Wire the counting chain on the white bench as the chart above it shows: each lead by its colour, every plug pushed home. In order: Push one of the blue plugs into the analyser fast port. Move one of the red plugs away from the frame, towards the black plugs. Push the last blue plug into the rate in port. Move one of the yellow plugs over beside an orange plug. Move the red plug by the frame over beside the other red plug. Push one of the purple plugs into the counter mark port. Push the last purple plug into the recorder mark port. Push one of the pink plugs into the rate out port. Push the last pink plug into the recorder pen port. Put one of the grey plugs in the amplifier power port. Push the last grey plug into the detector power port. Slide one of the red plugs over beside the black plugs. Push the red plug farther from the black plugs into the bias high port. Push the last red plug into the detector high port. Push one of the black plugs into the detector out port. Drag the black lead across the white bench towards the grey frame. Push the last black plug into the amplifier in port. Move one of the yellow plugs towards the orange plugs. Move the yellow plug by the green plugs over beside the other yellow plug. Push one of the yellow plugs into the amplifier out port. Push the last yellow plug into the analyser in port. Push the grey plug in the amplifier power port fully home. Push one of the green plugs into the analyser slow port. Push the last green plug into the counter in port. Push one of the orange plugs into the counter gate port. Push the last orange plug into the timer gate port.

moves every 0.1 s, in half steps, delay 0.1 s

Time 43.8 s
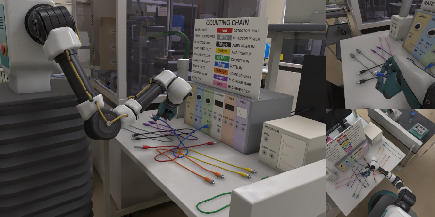C515 R497588534446583510529508595000t518538605i518562607m506545562r490543555l478542550e454570462

R565466494478552511500
R566478489478556511500
R566484489479556508500t501505498i501495498
R563492486481556508500
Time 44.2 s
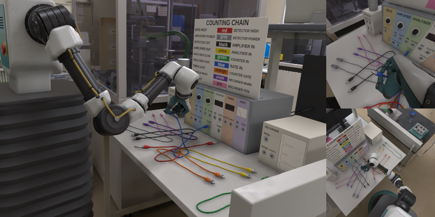C515 R510582533444581518560525576000t518538605i518562607m506545563r490543555l478542550e460566462

R560498485483556507500t501507497i501494497
R557502481486558508500t501508496i501493497
R553502481486558508500t501508495
R548502478488558510500t501509495i502491496
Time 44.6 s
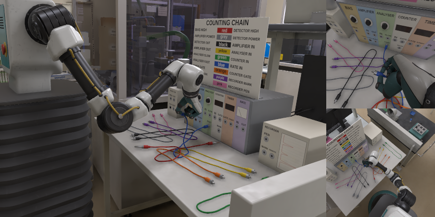C515 R523582530449580531582536544000t518538606i518562607m506545563r490543555l478542550e463565464

R545500476490558509500t501508495i502492496
R545498476490558509500t500507496i501494497
R543494477492558507500t500504498i500496498
R543492477493560504500
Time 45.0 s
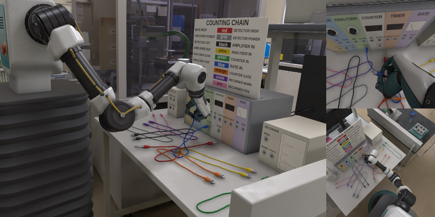C515 R533582525458579544590544505000t518538605i518562607m506545563r490543555l478542550e465564466

R543492475492560500500
R545494476493560498500
R548494478494560495500t500505497i501495497
R550500479498560492500t500506496i501494497
